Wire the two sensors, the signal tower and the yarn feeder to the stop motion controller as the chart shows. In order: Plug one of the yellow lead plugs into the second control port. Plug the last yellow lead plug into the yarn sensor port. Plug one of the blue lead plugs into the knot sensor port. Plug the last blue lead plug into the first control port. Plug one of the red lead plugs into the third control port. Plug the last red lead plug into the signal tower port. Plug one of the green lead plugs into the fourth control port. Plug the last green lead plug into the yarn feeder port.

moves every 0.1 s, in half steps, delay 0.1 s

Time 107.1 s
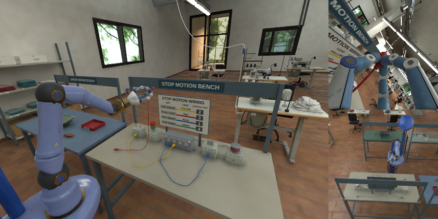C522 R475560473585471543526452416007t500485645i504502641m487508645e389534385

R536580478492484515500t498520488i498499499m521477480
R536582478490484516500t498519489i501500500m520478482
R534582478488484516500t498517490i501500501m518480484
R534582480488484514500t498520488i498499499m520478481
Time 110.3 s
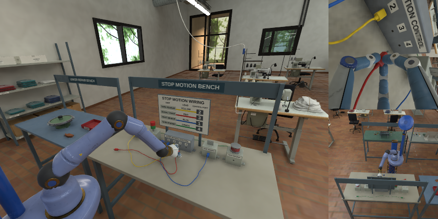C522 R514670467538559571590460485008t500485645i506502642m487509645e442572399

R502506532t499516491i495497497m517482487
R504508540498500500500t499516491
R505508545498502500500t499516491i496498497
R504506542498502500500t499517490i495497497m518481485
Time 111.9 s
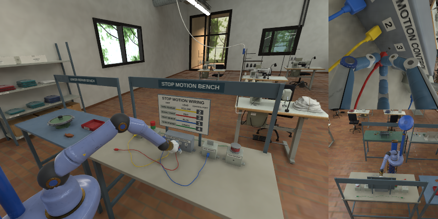C522 R516673482540561569590459485007t500485645i503501640m486508645e442578406

R506498510t499517490
R504498509t499517490i500498500
R504500507t499517490
R506500510t499517490i500499500
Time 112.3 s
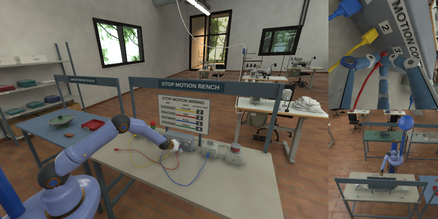C522 R517673484540561569590459484007t500485645i504501640m486508645e443579406

R506500510t499517490
R505500512t499519489i494498496m520479482
Rt499521488i491497494m523477480
R504500509t499523486i488495492m525477477
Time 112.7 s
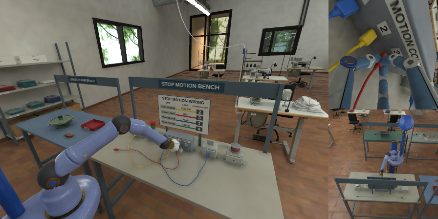C522 R518673486540561568590459484007t500486645i504500640m486508645e443581407

Rt499523485
Rt499522487i489495493m524477479
Rt499521488m523478480
Rt499515492i493497495m518484487
R502500507t500505498i498499499m506495497
R501500504t500499500i501500500m500501500
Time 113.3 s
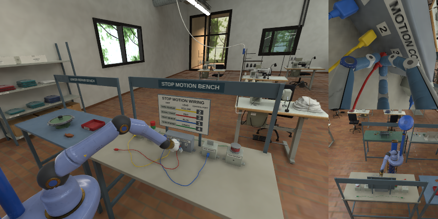C522 R518673486540561568590459484007t500485645i503500639m486508645e443581407

Rt500499500i502501500m499501500
R501500502t500499500m499500500
R500500500t500499500
R497500495i501501500
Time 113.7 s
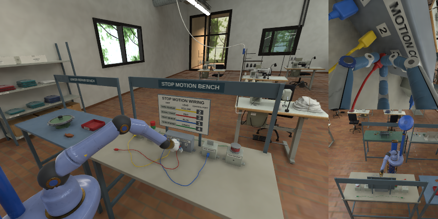C522 R518673486540561569590459484011t500483645i505501639m484510646e443581407

R495500488500498500500
R492500482t500500499m500499499e497490497
R491508477501498502500e499494496
R490514481501496502500
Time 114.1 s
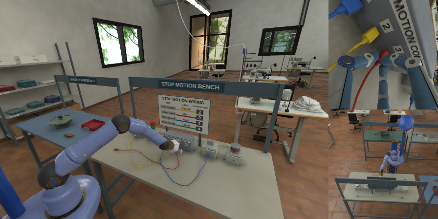C522 R517673483539560569590459485012t500482645i505501639m484509645e443579406

R495512486t500500501i505503503m499501501
Rt500498501i509506505
Rt500497502i510507506m498502502
Ri509506504
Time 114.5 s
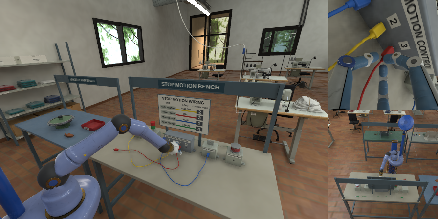C522 R516675481538561570590460486016t500482645i509504642m483510646e443580405

Rt500508502i508506504m507496501
Rm507496501
Rt500511500
Rm507496499
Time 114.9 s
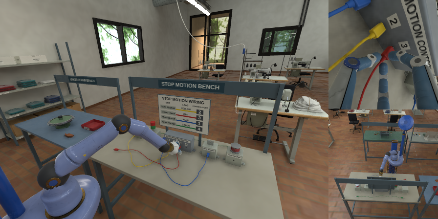C522 R516675481538561570590460486015t500487647i518510646m487507648e444580405

hold
Rt500503499m507495498
Rt500504498m509493496
Rt500506497m511492495
Rt500507496m512491493
